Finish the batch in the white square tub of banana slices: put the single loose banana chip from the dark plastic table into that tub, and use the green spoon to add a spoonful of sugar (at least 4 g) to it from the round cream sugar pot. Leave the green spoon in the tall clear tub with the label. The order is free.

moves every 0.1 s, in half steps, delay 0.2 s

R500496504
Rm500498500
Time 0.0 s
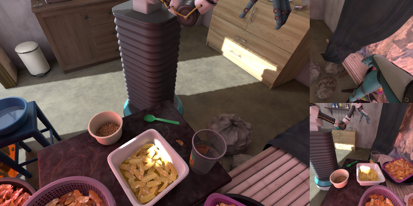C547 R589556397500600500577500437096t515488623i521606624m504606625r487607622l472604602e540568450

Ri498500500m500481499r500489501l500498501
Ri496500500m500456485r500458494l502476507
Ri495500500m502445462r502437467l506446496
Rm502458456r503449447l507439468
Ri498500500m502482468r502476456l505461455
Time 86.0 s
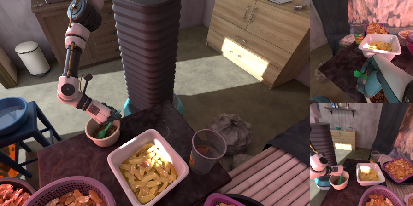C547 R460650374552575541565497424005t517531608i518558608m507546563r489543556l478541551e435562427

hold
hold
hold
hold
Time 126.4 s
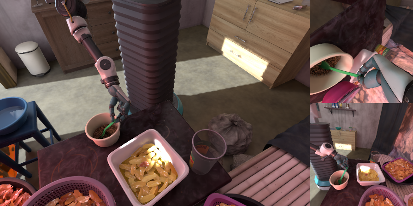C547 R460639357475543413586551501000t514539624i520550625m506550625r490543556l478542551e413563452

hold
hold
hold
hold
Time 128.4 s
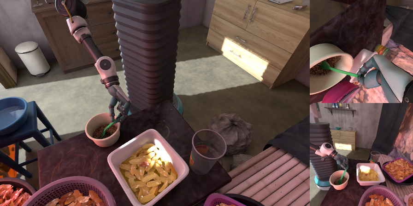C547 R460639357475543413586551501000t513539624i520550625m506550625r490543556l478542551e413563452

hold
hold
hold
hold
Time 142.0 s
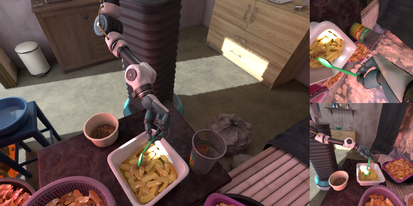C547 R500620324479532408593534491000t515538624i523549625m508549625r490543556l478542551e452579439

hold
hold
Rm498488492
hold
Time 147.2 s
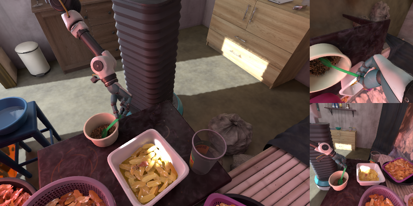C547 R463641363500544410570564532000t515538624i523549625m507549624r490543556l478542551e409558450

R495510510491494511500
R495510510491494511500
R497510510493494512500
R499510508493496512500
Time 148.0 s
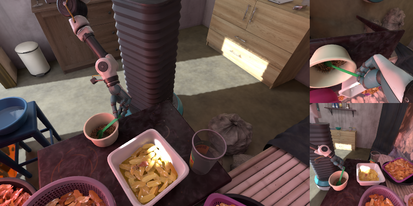C547 R461646367501534406555578529000t515538624i523549625m507549624r490543556l478542551e412565458

hold
hold
hold
Rt504525489i497489495m498489493
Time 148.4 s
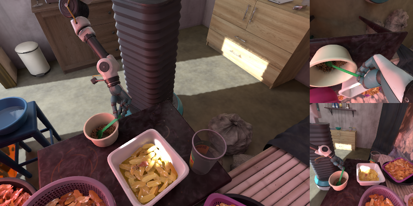C547 R461647367501532405553580528000t515538624i523550625m507549624r490543556l478542551e413566460

hold
R502498500
Rm497488493
hold
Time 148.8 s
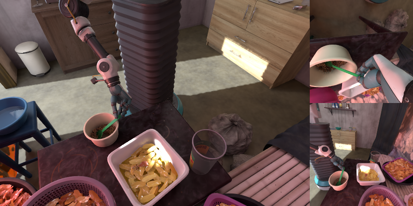C547 R461647367501532405553580528000t515538624i523550625m507549624r490543556l478542551e413566460

hold
Rm497487492
hold
hold
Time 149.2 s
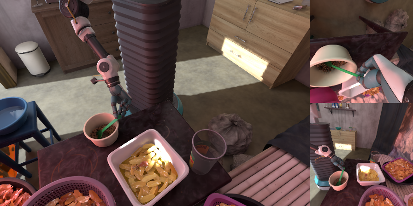C547 R461647367501532405553580528000t515538624i523550625m508549624r490543556l478542551e413567460

Rm499490494
Rm500491495
hold
Rm501492496
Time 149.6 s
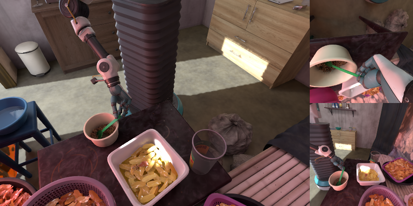C547 R461647367501533405553580528000t515538624i523550625m504549624r490543556l478542551e413567460

Rm500491495
Rm500490494
hold
Rt503524490m498488493
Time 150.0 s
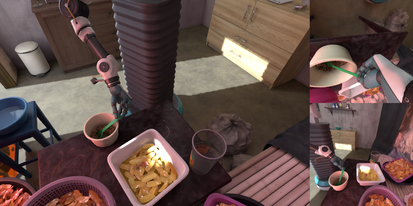C547 R461647367501533405553580528000t515538624i523550625m506550625r490543556l478542551e413567460

Rm496486491
hold
hold
Rt503525489m498488493
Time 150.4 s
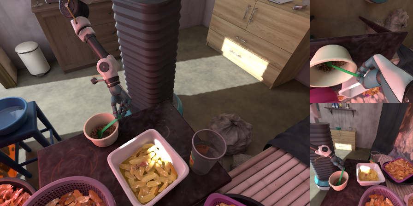C547 R461647367501532405553580528000t515538624i523550625m507549624r490543556l478542551e413567460

hold
Rm499489494
Rm500491495
Rm501493496
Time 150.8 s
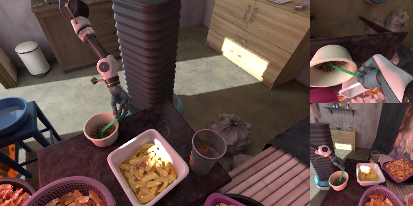C547 R461647367501533405553580528000t514538624i523550625m505549624r490543556l478542551e413567460

Ri497488494m502494497
Rm500491495
hold
hold
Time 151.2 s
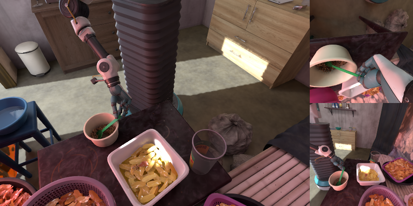C547 R461647367501533405553580528000t515538624i524550625m505550625r490543556l478542551e413567460

Rt503524490i496489495m502492496
hold
Ri496488495m501491495
Ri497487494m499488493
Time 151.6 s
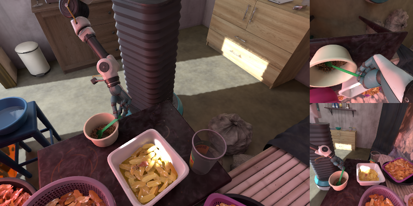C547 R461647367501532405553580528000t515539624i524550625m505550625r490543556l478542551e413567460

hold
hold
Ri495491496m501491495
hold
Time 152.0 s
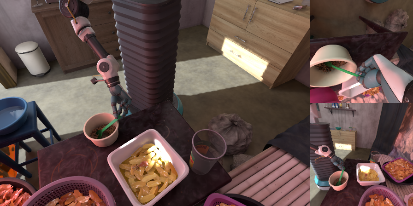C547 R461647367501532405553580528000t515538624i526549625m504549625r490543556l478542551e413567460

hold
Ri496487494m499489494
hold
hold
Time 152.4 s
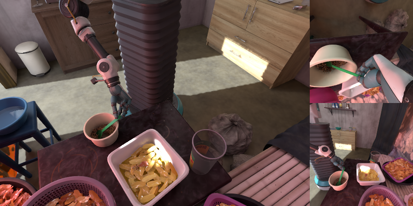C547 R461647367501532405553580528000t515539624i523551625m506550625r490543556l478542551e413567460

Rm503493496
hold
hold
Rt502523490i496486493m501489494
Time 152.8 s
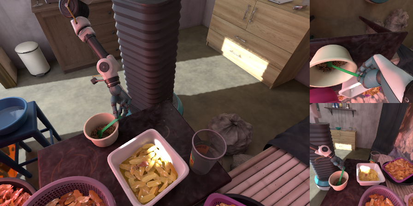C547 R461647367501532405553580528000t514539624i523550625m504550625r490543556l478542551e413567460

hold
Ri497484493m499488493
R506498502498498506500i500484492m497487493
R510500505495498514500i499485492m498489493
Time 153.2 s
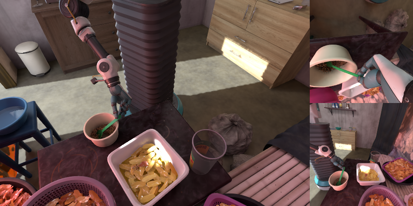C547 R461647367501533405553580528000t514537624i519549624m508549624r490543556l478542551e413567460

R515500509493498520500t502525489i497490495m502493496
R517502509491498523500
R516502507490498525500m499491495
R514502507490498525500
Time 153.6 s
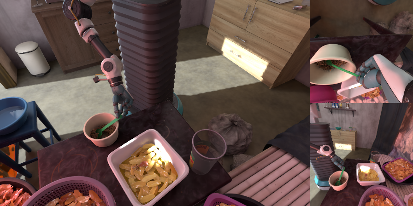C547 R462647368499529404544586526000t515537624i525549625m506549625r490543556l478542551e415569462

R512504507492498525500
R512504507492498525500
R510504507490498525500
R510504505489498523500
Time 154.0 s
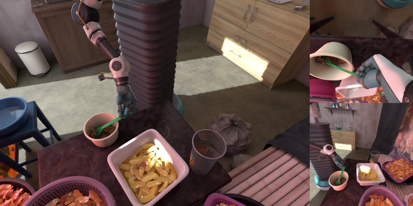C547 R465648369496523403528594521000t515538624i525549625m504549625r490543556l478542551e421576466

R508506505491498523500
R506506506492498525500
R508504507490496525500t500525489m501491495
R508502507490496525500
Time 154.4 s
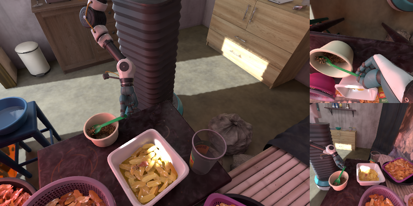C547 R466650371495515401513598515000t515538624i525549625m504549625r490543556l478542551e427581470

R510502507489496523500
R513498509489496523500
R513496509491496521500
R511494509491496521500
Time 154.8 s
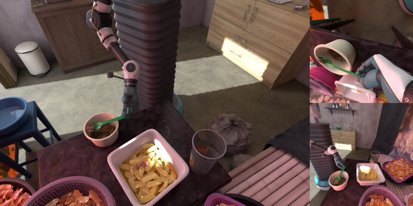C547 R467650372495507400496600507000t515538624i525549625m503549625r490543556l478542551e433585472

R508496505i495489494m502491495
R504498504498500506500
Rt500524489i496487494
Ri497485493
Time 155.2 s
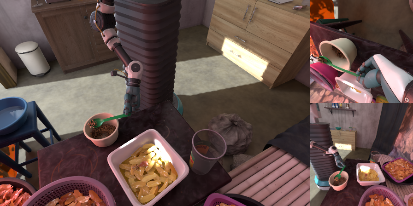C547 R469650373497502400485599503000t515538624i523550625m505549625r490543556l478542551e437587475

hold
Ri495492496m498488493
hold
hold
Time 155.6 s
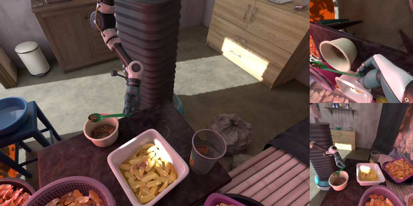C547 R469650373497502400484599503000t514537624i525547624m507551625r490543556l478542551e437587475

Rt501524490i496489495
hold
hold
hold
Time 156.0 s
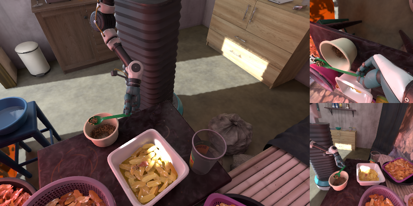C547 R469650373497502400484599503000t514538624i525549624m507550625r490543556l478542551e437587475

hold
hold
Rt502525489i495490495
hold
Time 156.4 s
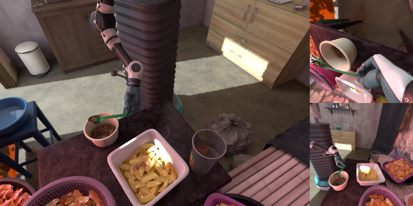C547 R469650373497502400484599503000t514538624i525548624m507550625r490543556l478542551e437587475

hold
hold
Ri496488494
hold
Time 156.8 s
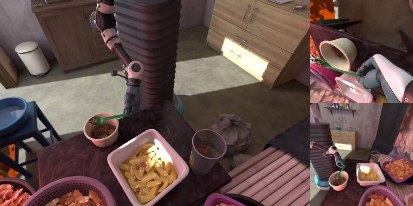C547 R469650373497502400484599503000t514538624i523549625m507550625r490543556l478542551e437587475

hold
Ri501484492
hold
hold
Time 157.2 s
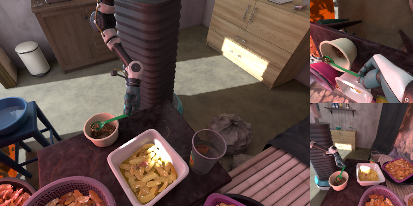C547 R469650373497502400484599503000t514538624i517549624m507549624r490543556l478542551e437587475

Ri498487493
Ri498488494
Ri497490495
Rt503526489i496495498m498487493
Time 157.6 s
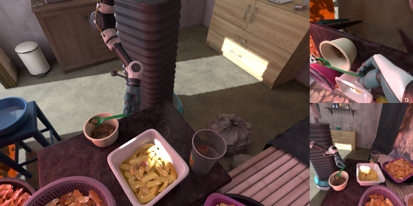C547 R469650373497502400484599503000t514537624i525547624m507550625r490543556l478542551e437587475

hold
Rt504525489i496492496m499488493
Ri495489495m501490494
Rm502491495
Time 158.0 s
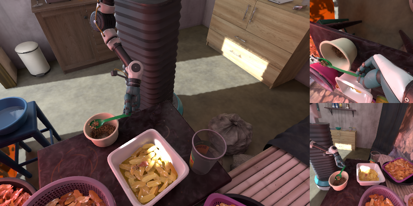C547 R469650373497502400484599503000t514538624i525549625m504549625r490543556l478542551e437587475

Ri496487494
Ri497485493m498489494
hold
hold
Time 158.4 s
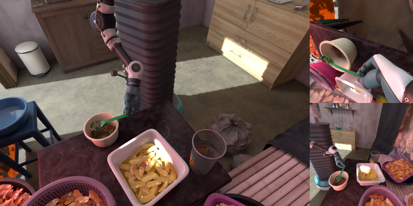C547 R469650373497502400484599503000t515538624i520550625m507549625r490543556l478542551e437587475

Rt502525489i495491495m500489493
Ri495493496
Ri495491496m500490494
Ri496487494
